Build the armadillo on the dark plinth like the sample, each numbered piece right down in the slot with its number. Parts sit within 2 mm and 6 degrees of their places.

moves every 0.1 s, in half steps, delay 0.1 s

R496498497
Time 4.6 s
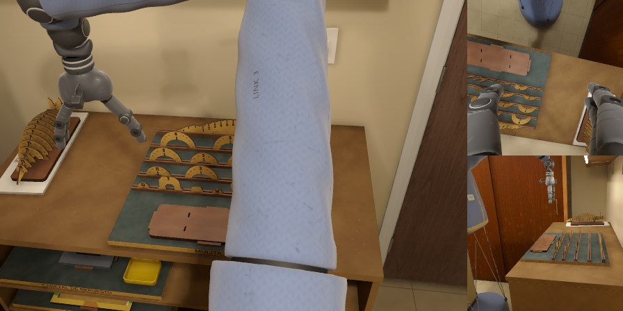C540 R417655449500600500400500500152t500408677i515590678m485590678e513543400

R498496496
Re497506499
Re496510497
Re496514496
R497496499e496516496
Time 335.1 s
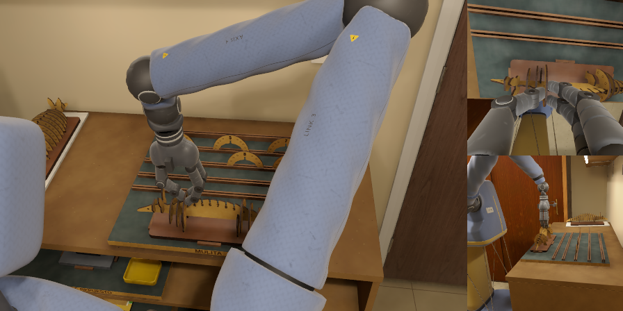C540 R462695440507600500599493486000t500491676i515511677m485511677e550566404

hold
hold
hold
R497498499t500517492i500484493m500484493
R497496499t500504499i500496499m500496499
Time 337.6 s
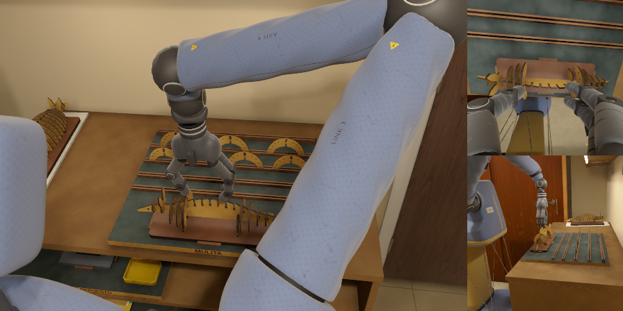C540 R475690437506600499599494485075t500450676i515548678m485548678e562565394

hold
hold
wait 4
R496498497
hold
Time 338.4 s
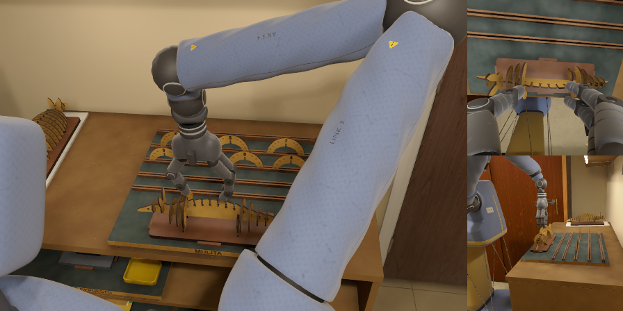C540 R475690438506600499599494485075t500450676i515548678m485548678e562564393

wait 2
R497500499
R496502500501502502500
R496506500
R497508499502502499500
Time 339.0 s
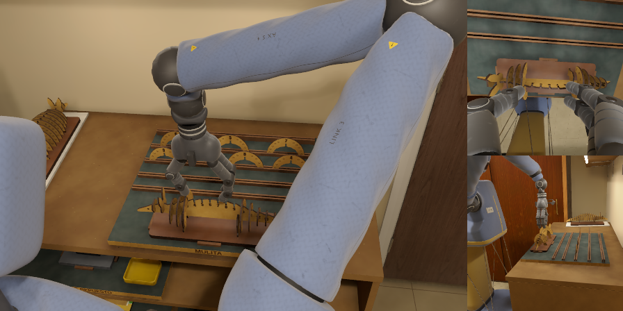C540 R475690438505600499599495484075t500450676i515548678m485548678e562564394

R499508498501500497500
R499508498
R499512498
R499514498
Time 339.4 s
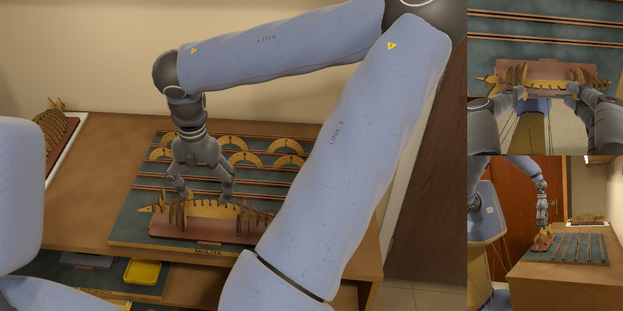C540 R475692438506600500599495484075t500450676i515548678m485548678e562565395

R499512498
R499510498498500496500
R501510497t500499501
R500510496499500494500t500499501
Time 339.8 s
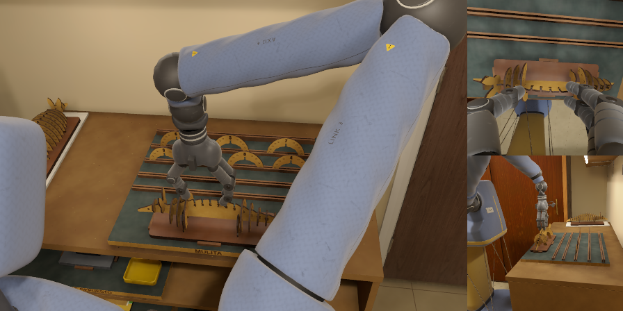C540 R475694438506600500599494484075t500451676i515548678m485548678e562567396

R500512496
R501516497499500494500
R503518496498500492500
R497498499500500500500t500498502
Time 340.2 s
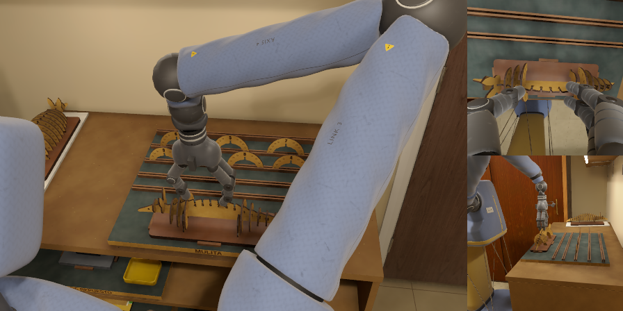C540 R475694438506600500599494484075t500451676i515548678m485548678e562567396

hold
hold
hold
hold
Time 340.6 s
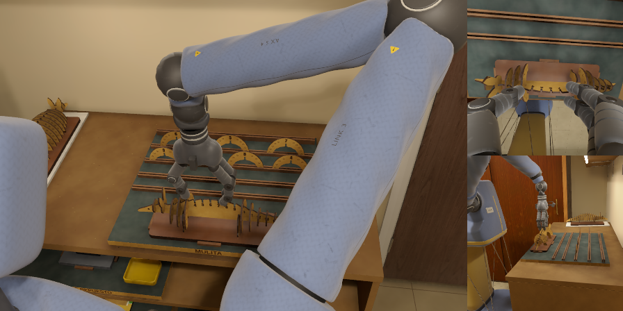C540 R475694438504600500599496484076t500450677i515548678m485548678e563567395

R498500496t500499500
R501496497
R499488498
R496484497
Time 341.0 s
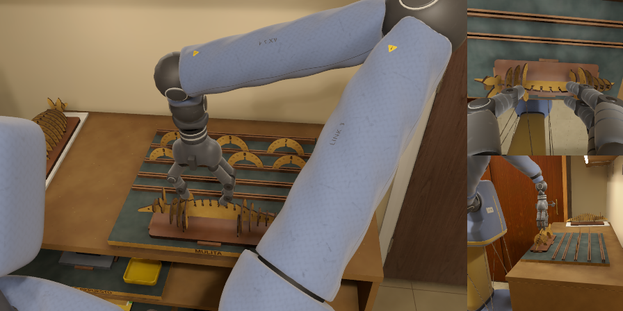C540 R475693438505600500599495484076t500449677i515548678m485548678e563567395

R496488497t500500499
Rt500501499
hold
hold
hold
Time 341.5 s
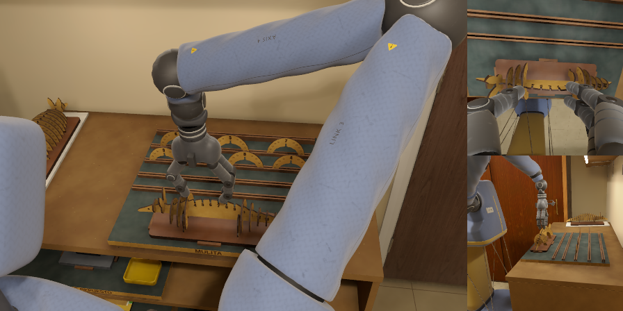C540 R475691438506600500599494484076t500450677i515548678m485548678e562566395

R501498502500504500500t500503500i500497500m500497500
R508498507500508500500t500512500i500488500m500488500
R527500522500522500500t500512500
R547500539499536498500t500512500i500488500m500488500e526516494
R570502559499554498500t500512500i500488500m500488500e531522491
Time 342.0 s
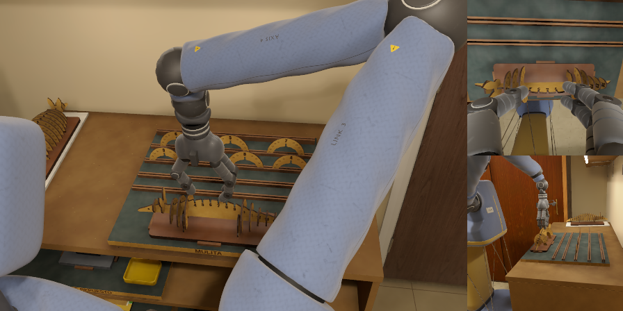C540 R478692440506600499597494476058t500459677i515539678m485539678e564567394

R586502573502568499500t500512500i500488500m500488500e538528490
R595504582502574499500t500512500i500488500m500488500e539536494
R599504587500578500500t500511500i500488500m500488500e535538498
R598508585499578498500t500507498i500495499m500495499e528538502
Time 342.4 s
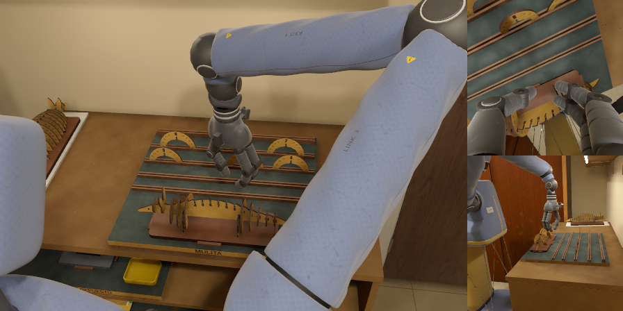C540 R496693456505600496575494435030t500474677i515526678m485526678e572572392

R601510586501578497500t500503500i500498500m500498500e523538506
R598512585503578496500t500506498i500496499m500496499e519540511
R594514580501576497500t500514494i500488496m500488496e513540516
R582516571501566497500t500501500i500499500m500499500
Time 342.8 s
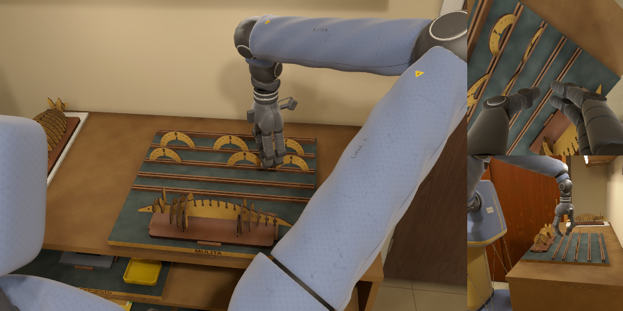C540 R518696474502600493527493404016t500481676i515519678m485519678e577580393

R567518558503552496500t500505499i500495499m500495499
R543522537503534496500t500492504i500505502m500505502
R522524518502518499500i500503502
R505526506502508499500m500504502
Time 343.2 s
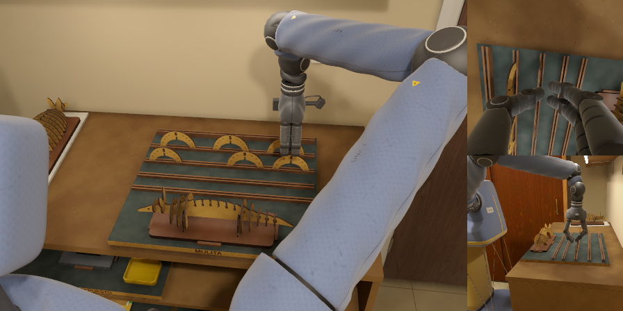C540 R533700487500600492487492401004t500487674i515514676m485514676e578587397

R498526501
R497520499
R497514499
hold
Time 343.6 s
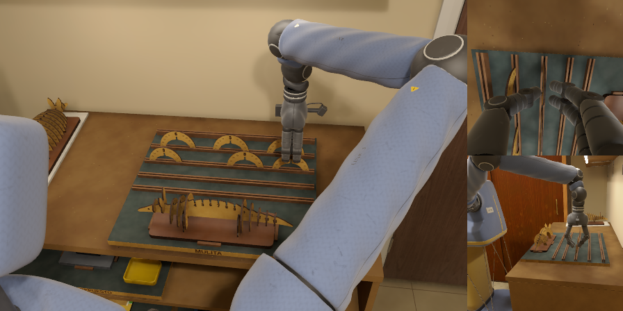C540 R534706488500600493484493402014t500481677i515517678m485518678e579591398

R496500497
hold
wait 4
R497498499t500505500i500494500m500494500
R497500499
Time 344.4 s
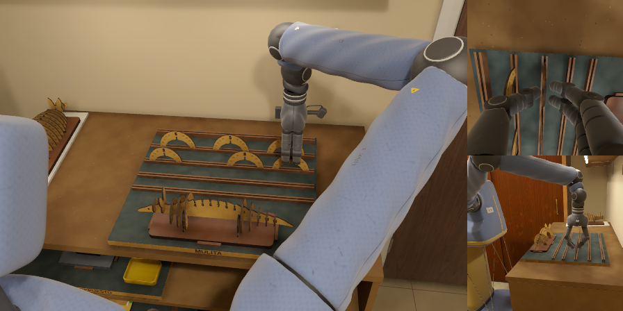C540 R534707488500600493484493402014t500481677i515517678m485518678e579592398

Rt500505500i500494500m500494500
R497498499t500505500i500494500m500494500
Rt500505500i500495500m500494500
Rt500505498i500496498m500496498
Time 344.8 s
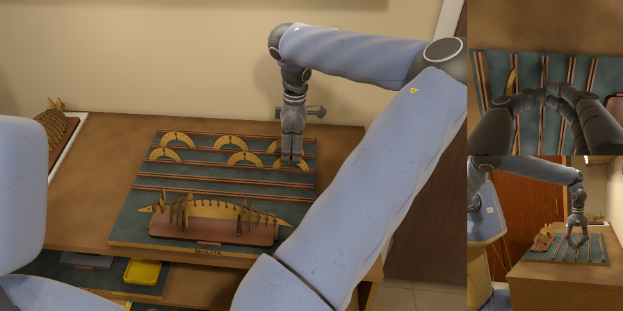C540 R534708488500600493484493402002t500487677i515511679m485511679e579592398

Rt500515492i500488494m500488494
Rt500526485i500480489m500480489
Rt500528483i500478488m500478488
R496494497t500528484i500477488m500477488
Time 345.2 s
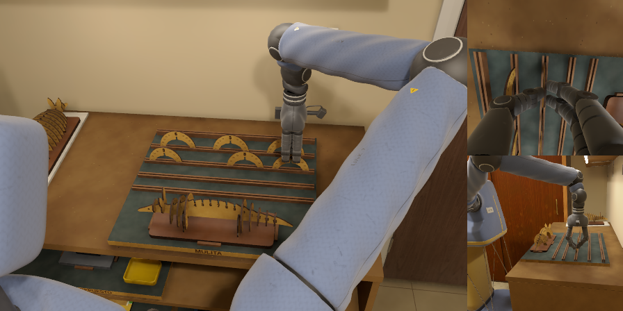C540 R534708488500600493484493402000t500489676i515509678m485509678e579592398

R496484497
R496472497
R496454496500498500500e491476496
R488440490500492500500e479450490
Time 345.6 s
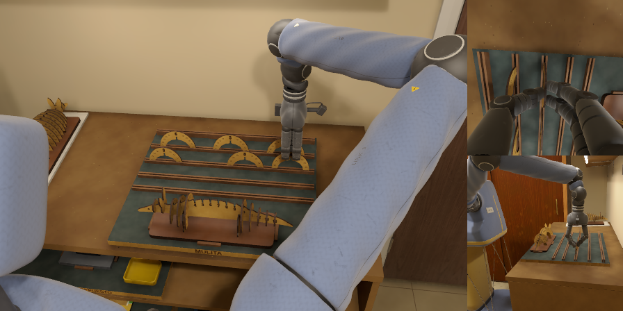C540 R533704488500600493484493402000t500489676i515509678m485509678e579591398

R469432478500480500500e470432486
R448430463499468498500e473438482
R426432445499452498500e475446481
R410438431499440498500e475448481
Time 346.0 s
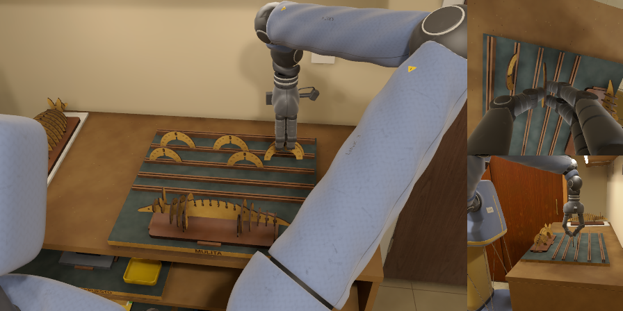C540 R526690482502600493502493400000t500489676i515509678m485509678e574577394

R399446423498432501500e473448482
R390452419498428501500
R389462417497426499500
R390474419496426500500
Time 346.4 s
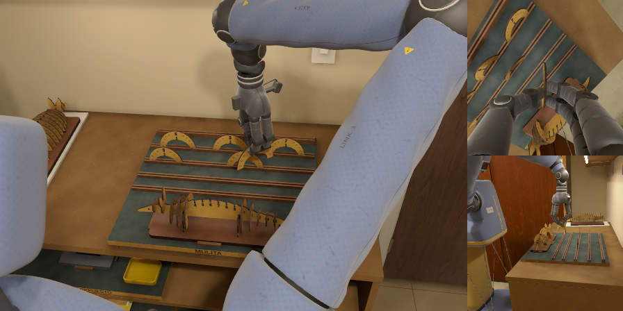C540 R504680466506600495551493414000t500489676i515509678m485509678e568565389

R390488419496424502500e462468501
R390500419496426502500e463474507
R397516424496432502500e462484517
R411532433496440502500e465496524
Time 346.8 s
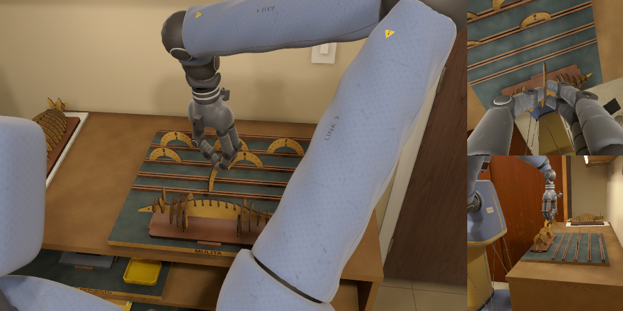C540 R481678449508600497588491454000t500489676i515509678m485509678e559557389

R432542449499454503500
R454544467499470503500e495534538
R473536482499484503500e504538534
R487526493
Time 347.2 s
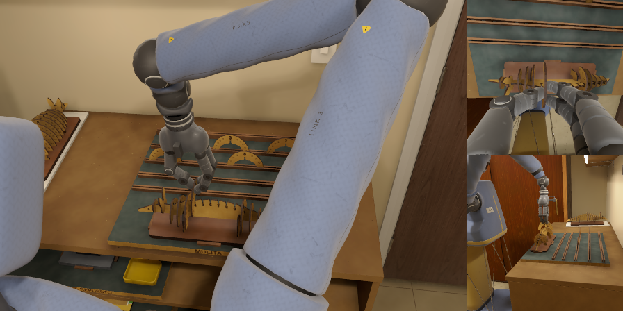C540 R468687440509600499598491483000t500489676i515509678m485509678e552557395

hold
R496500497
hold
hold
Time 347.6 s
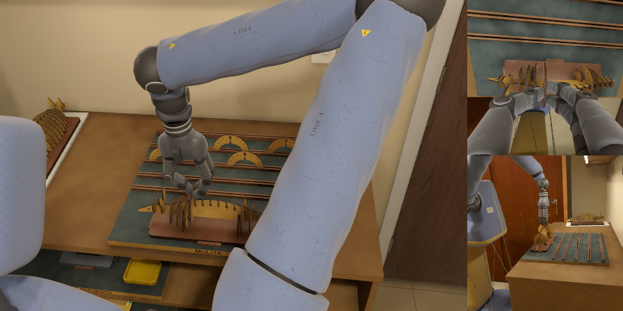C540 R468689439508600499598492484000t500489676i515509678m485509678e553560397

hold
hold
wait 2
R498498496
R498498496502500499500
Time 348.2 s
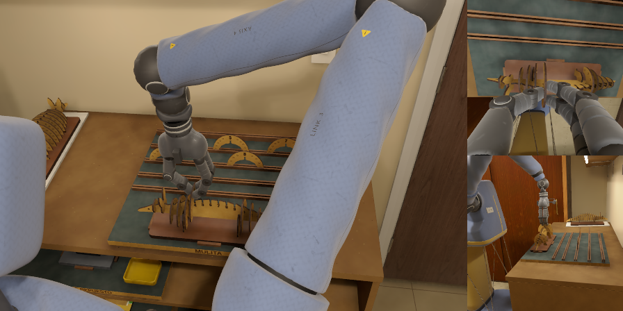C540 R468690439508600499598492483000t500489676i515509678m485509678e553560397

R497500495
R497502495502498499500
R498506496
R497508499
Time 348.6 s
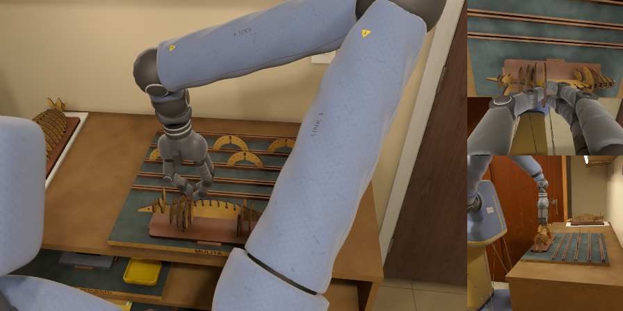C540 R468690439508600500598492484000t500489676i515509678m485509678e553560397

R497510499
R497510499
R498508496
R498508496
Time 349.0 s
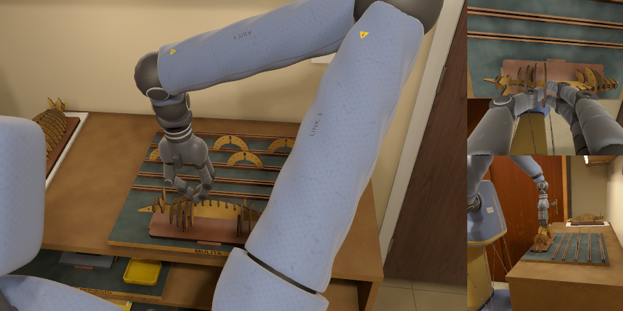C540 R468693439508600500598492484000t500489676i515509678m485509678e553562399

R497510499
R497510499
hold
R498504496
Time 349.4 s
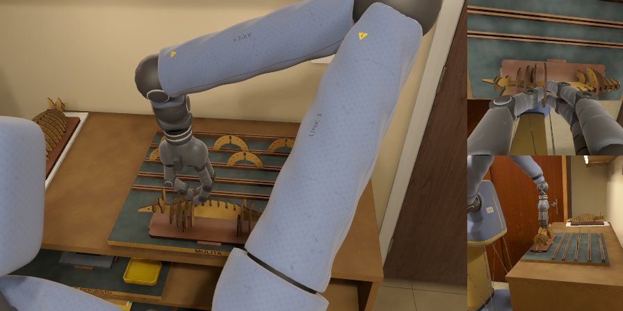C540 R468694439508600500598492484000t500489676i515509678m485509678e553563400

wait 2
Rt500526485i500478489m500478489
R499500498t500513494i500489496m500489496
R499498498t500499500i500500501m500500501
R496492497t500499500i500502500m500502500
R496484497t500498500i500503500m500503500
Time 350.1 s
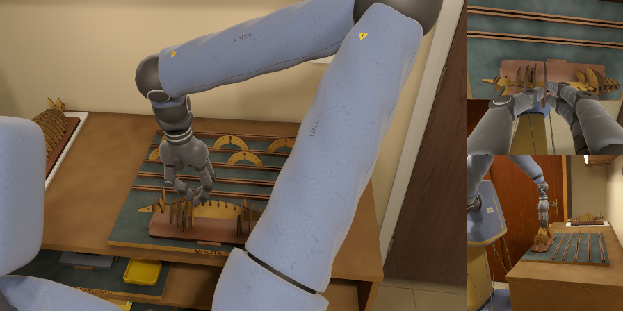C540 R468694439508600500598492484000t500487676i515510679m485510679e553563400

R496474497t500497499i500503499m500503499
R499466498
R499470498t500498500i500503500m500503500
R497480499
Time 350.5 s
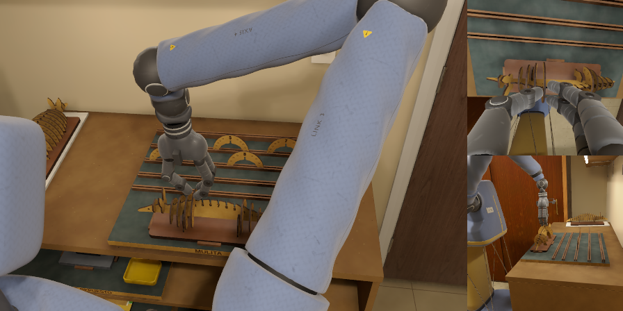C540 R468689439508600500598492484006t500484675i515513678m485513678e553561397

R497490499t500499501i500502500
Rt500499501m500501500
Ri500501500
hold
Rt500496500i500504500m500504500
R505498497t500487500i500513500m500513500
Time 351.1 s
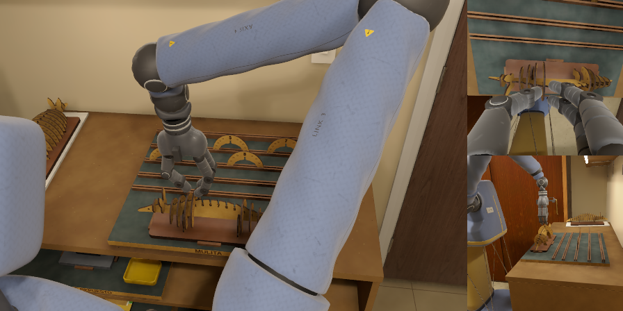C540 R468687439508600500598492484010t500483677i515516678m485516678e553560396

R515498495t500480500i500520500m500520500e519500488
R530496494499500503500t500475500i500525500m500525500e534504479
R540496491t500479500i500522500m500522500
R545496491499500503500
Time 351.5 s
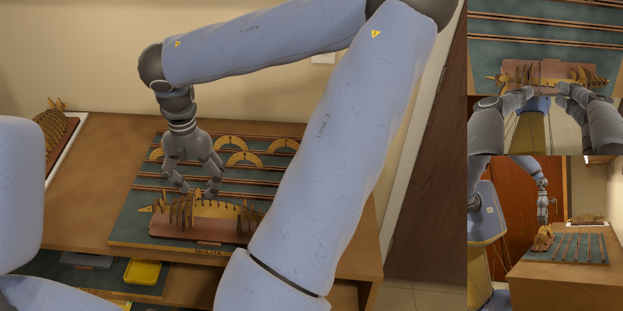C540 R472687438508600499598492484049t500463677i515534678m485534678e557560394

R538498492
R522498496
R507498496500500500500
hold
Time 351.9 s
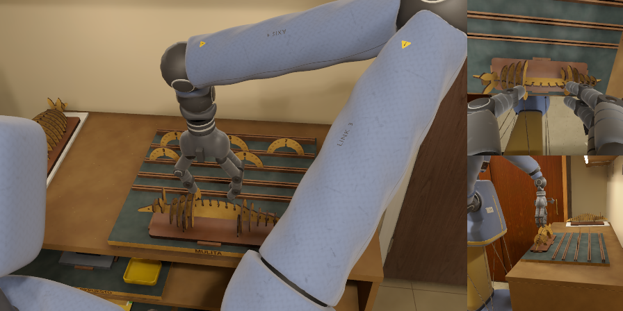C540 R480687437506600499599494484075t500451677i515548678m485548678e565562389

hold
hold
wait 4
R497498499
R496502500
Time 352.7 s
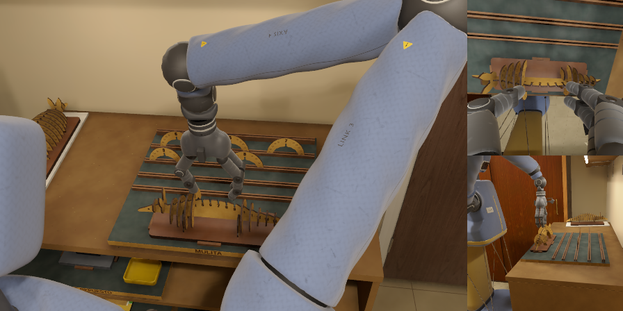C540 R480687437506600499599494484075t500450677i515548678m485548678e566562389

R496506497
R496508497
R499508498
R499510498
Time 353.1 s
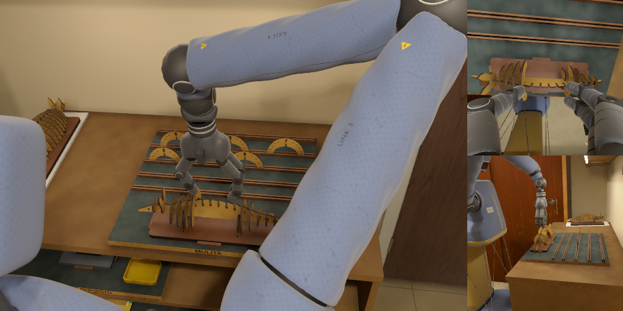C540 R480689437506600499599494484075t500451677i515548678m485548678e565563389

R498514496t500499500
R496514497
R499514498
R499514498500500496500
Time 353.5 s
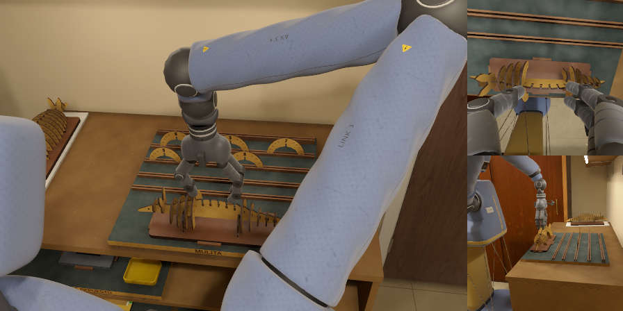C540 R480691437505600499599495484075t500450676i515548678m485548678e566564390

R499512498e485498510
R499510498500500496500e485498510
R499510498499500494500
R501512497
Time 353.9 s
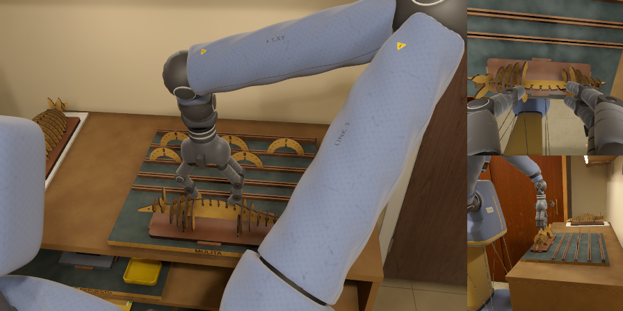C540 R480692437506600500599494484075t500451676i515548678m485548678e565564391

R501516497499502494500t500498501
R503518496
R499498498500500500500
Rt500497502
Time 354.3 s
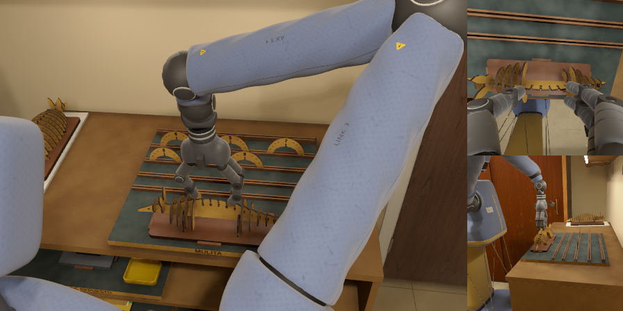C540 R480692437506600500599494484075t500451676i515548678m485548678e565564392

hold
Rt500499501
hold
Rt500499500
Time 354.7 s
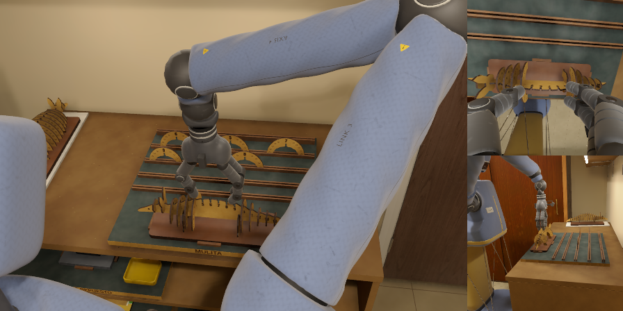C540 R480692437505600500599495484076t500450677i515548678m485548678e566564391

R499500498
R497492499
R496484497
R496486497
Rt500500499
